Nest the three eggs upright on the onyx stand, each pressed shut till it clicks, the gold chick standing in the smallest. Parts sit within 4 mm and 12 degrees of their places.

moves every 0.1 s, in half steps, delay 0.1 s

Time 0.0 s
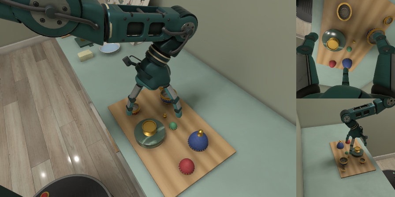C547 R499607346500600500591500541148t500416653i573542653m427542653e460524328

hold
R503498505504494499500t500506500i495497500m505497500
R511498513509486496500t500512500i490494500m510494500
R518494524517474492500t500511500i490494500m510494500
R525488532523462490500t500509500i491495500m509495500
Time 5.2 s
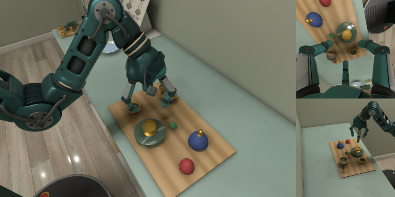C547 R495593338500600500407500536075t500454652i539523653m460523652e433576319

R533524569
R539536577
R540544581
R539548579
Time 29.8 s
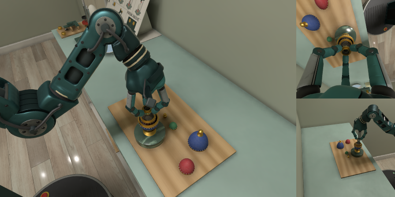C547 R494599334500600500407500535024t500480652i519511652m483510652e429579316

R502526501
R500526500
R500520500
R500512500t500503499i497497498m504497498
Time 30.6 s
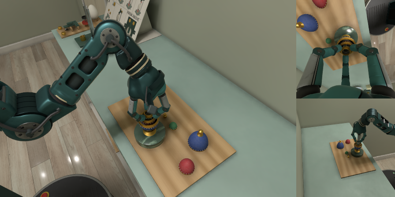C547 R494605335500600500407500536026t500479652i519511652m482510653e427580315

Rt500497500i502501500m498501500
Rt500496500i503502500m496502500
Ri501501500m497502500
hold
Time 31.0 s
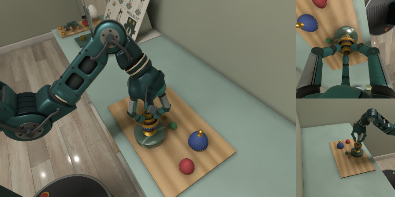C547 R494605335500600500407500536031t500476652i522512652m480512652e427580315

Rm498501500
Ri501500500
Rt500499500
hold
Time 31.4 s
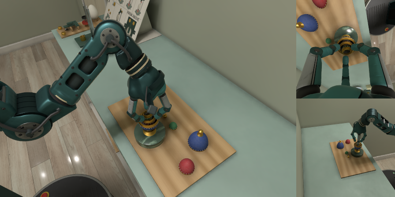C547 R494605335500600500407500536035t500474652i522513652m477513653e427580315

hold
hold
R496500499500484500500
R494500498500470500500
R496500499500464500500
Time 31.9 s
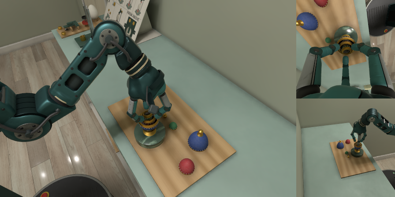C547 R494605335500600499404500529037t500473652i523513652m477513653e426580315

R498500499502466501500
R500500500502478501500
hold
hold
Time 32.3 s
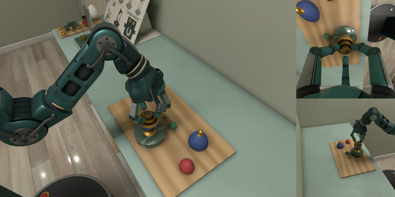C547 R494605335500600500401500510037t500473652i523513652m477513653e425581313

Rt500503500i498499500m503499500
Rt500505500i496498500m504497500
Rt500505500
Rt500505500i496498500m505497500
Rt500505500i496498500m505497500
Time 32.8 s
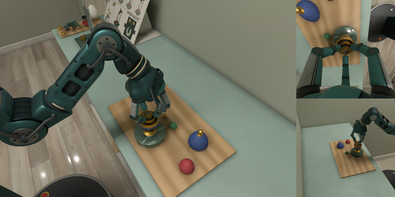C547 R494605335500600500401500510029t500477652i520512652m480512653e425581312

Ri496498500
Rt500501499i498499499m503498498
Rt500502498i496498498m504497497
hold
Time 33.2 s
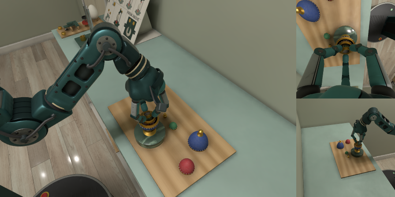C547 R494605335500600500401500510023t500480653i518510653m483510653e425581313

Rt500504499
Ri497498499m503498499
hold
hold
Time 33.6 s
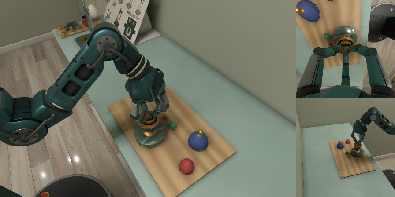C547 R494605335500600500401500510021t500481652i517510652m484509652e425581312

hold
hold
R498500499
hold
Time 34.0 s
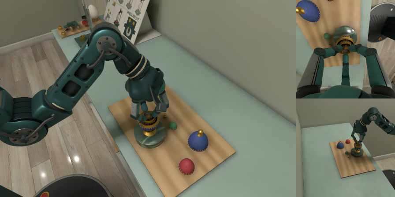C547 R494605335500600500401500510021t500481652i517510652m484509652e425581313

R496500501
hold
R498500501
hold
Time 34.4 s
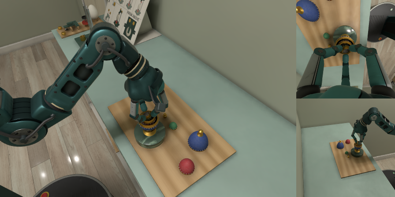C547 R493605335500600500401500510021t500481652i517510652m484509652e424581312

hold
hold
R499502502
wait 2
Ri498498499m502498499
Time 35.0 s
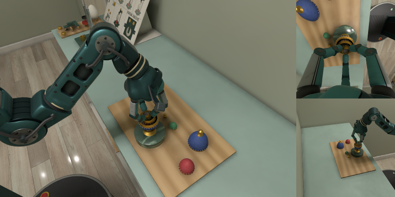C547 R493605335500600500401500510021t500481652i517510652m484509652e424581313

Rt500501500i499499500m501499500
Rt500499500i501500500m499500500
Rt500499500i501501500m499501500
Rt500498500i502501500m498501500
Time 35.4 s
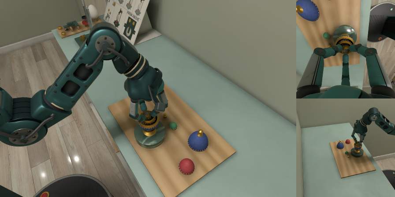C547 R493605335500600500401500510023t500480653i517510652m483510652e424581313

Rt500497500i503502500m497501500
Rt500494500i505503500m495503500
hold
hold
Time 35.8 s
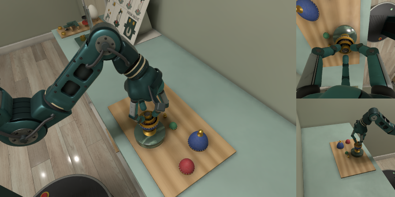C547 R493605335500600500401500510031t500476653i521512652m480512652e424582313

hold
hold
Rm499501500
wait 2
R503490503500502500500
R506478508500508500500t500503500i499499500m502499500
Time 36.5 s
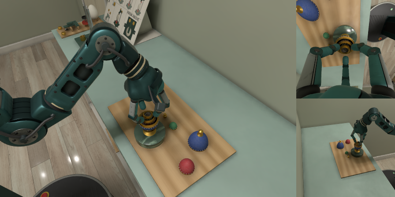C547 R493605335500600500401500510036t500474653i523513652m477513652e424581313

R512474516500516500500t500505500i497498500m504498500
R517478521500524500500t500505500
R524484527500532500500i497498500m504498500
R527490532500536500500t500502499m502499499
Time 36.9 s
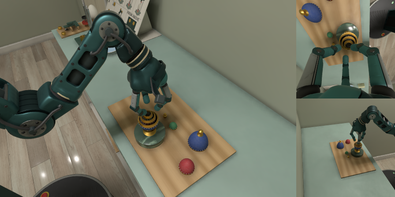C547 R496601338500600500403499523029t500478653i520512652m480512652e429579316

R528498535498538499500t500504499i496498499m504498499
R528506535498540499500t500501500i501500500m500500501
R528520535500540500500t500502499i497498499m503498499
R528534533500540500500t500498501i500500501m499500501
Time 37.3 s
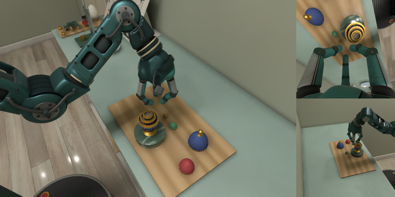C547 R502601345500600500413500549024t500481652i518511652m482510652e435574323

R527554530501536498500
R524570527501532498500t500498501
R516576519500524500500
R509568511500514500500
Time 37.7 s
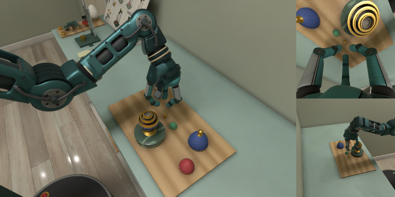C547 R507613351500600500427500569024t500480653i518510653m482510652e440569328

R505550505
R501534502
R498518499
R498506499
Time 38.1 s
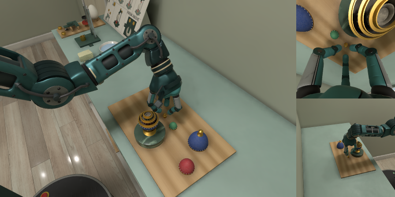C547 R508622352500600500430500571025t500479653i518510653m482510653e440568329

hold
hold
R500500500
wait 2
R500510500
R500520500t500503500i497499500m503499500
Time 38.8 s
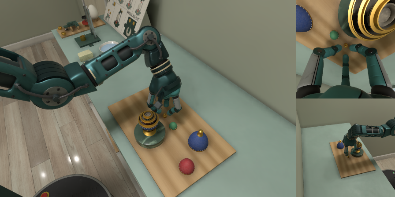C547 R507623352500600500430500571025t500479653i518510653m482510653e440569328

R500528500500502500500t500505500i496497500m504497500
R502530501t500505500i495497500
R500524500t500505500i495497500m505497500
R500514500t500505500i495497500m505497500
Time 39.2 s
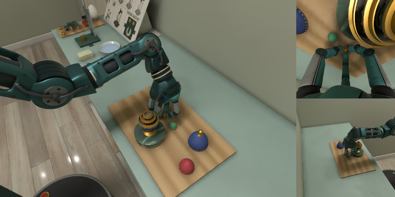C547 R508628352500600500430500572016t500484653i514508653m486508653e440569328

Rt500503500i498499500m503498500
Rt500504498i495497497m505497497
Rt500502500i498499500m502499500
Rt500503500i498499500m502499500
